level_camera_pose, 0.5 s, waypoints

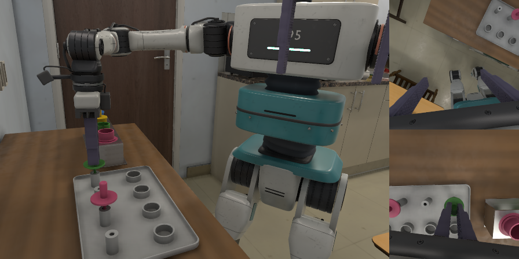R -230 287 611, 0 100 0, -27 0 96, 13. L 211 40 447, 0 100 0, -86 0 52, 128. Base. Camera 367, 2 32 95, 100 -5 0
R443572403500600500473500596013 L553510362500600500414500552128 B500500500

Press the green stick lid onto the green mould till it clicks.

R441550407500600500473500596007
